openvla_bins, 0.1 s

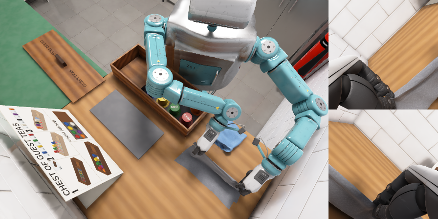R 146 175 777, -19 56 80, -65 54 -53, 0, tips 15 39 125, 22 51 126, 5 50 125. L 293 300 720, -19 57 80, 65 -54 54, 0, tips 15 -37 124, 21 -49 125, 4 -46 125. Base. Camera 844, 3 -43 -90

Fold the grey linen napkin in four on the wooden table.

131 127 134 127 127 128 0 128 128 128 128 128 128 128 128 128 131 127 134 127 127 128 0 128 128 128 128 128 128 128 128 128 128 128 128
